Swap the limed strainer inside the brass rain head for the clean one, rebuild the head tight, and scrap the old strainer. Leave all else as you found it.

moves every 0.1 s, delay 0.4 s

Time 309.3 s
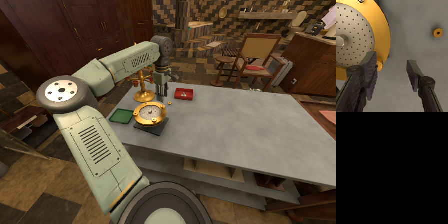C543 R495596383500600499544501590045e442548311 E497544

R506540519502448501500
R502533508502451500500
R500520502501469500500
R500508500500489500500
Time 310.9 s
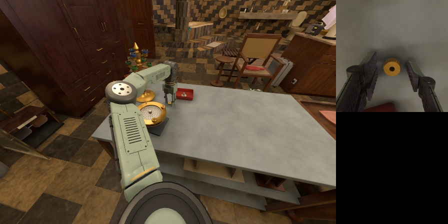C543 R503629409500600500414500552045e461562329 E497544

R500499500500500500461
R500500500
hold
hold
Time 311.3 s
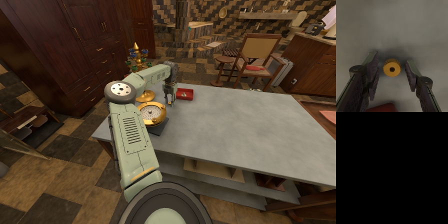C543 R503629408500600501414500552036e461561329 E497544

hold
hold
hold
hold
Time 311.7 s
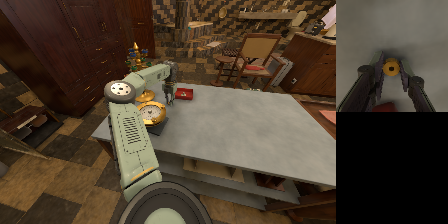C543 R503629408500600501414500552023e461561328 E497544

hold
R500486500500478500500
R499470499500455500500
R498458495500446500500
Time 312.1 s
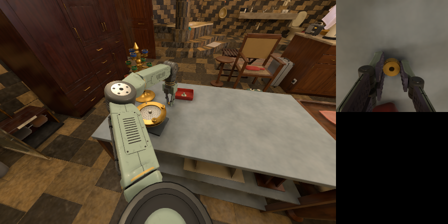C543 R503629408500600501414500552023e461561328 E497544

R495455490499445500500
R489456483499443500500e487483487
R484463476500444500500e475494484
R477469472500441500500e470491477
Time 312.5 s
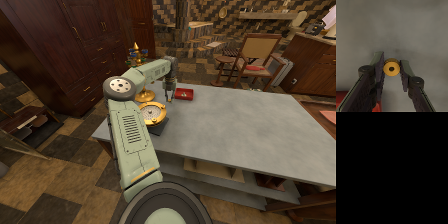C543 R503620408500600501401500511023e461557328 E497544

R471475469499441500500e469493475
R466481469499441500500e468494472
R461489471499441499500e467499471
R459496476499444499500e471498470
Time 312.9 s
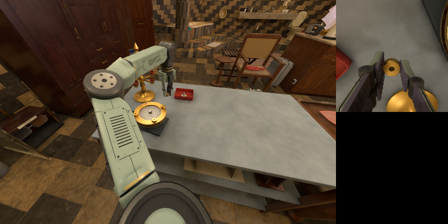C543 R497603400499600501427500432023e456549321 E497544

R458502480499445500500e477494471
R466506486499446500500
R475509492500450500500
R487506497500470500500
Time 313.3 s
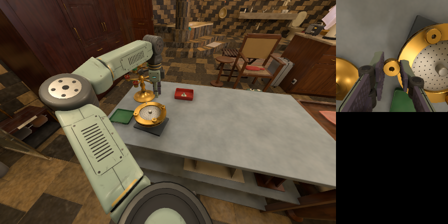C543 R482596387500600501508501400023e442546309 E497544

R496502499499490500500
hold
R501500500500500501500
hold
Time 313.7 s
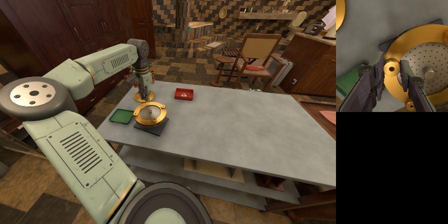C543 R468598381500600500574500433023e434543299 E497544

hold
R500507500
R500513500500501499500
R500514500
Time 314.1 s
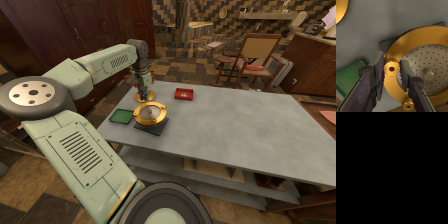C543 R468599381500600499576500435023e434543298 E497544

R500511501501505499500
R500506500501526500500
R500502501500548500500
R500502501500558500500
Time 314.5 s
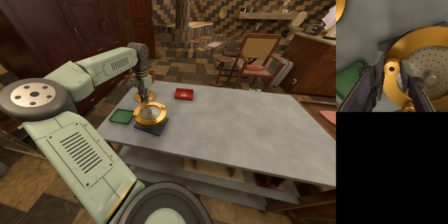C543 R468602381500600499576499435023e434544298 E497544

R500502501500559500500
R500502501500559500500
R500502501500560500500
R500502501500560500500
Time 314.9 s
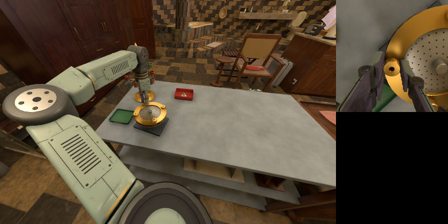C543 R468604381500600499537499407023e432548299 E497544

R500502500500561499500
R500502500500561499500e496517503
R500502500500559500500
R500502500500560500500
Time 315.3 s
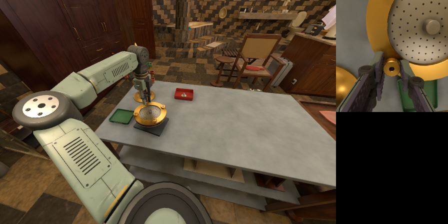C543 R468604382500600499451499413023e431553300 E497544

R500502500500560500500
R500502500500560500500
R500502500500560500500e500497499
R500502500499559500500
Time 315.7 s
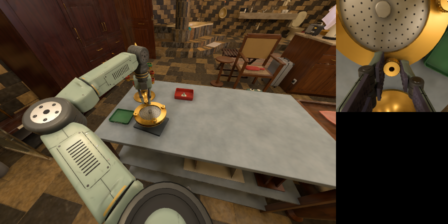C543 R468604381499600500401499484023e430558302 E497544

R500502500499561500500
R500502500500559500500
R500502500500558500500e500495498
R500502500499560500500
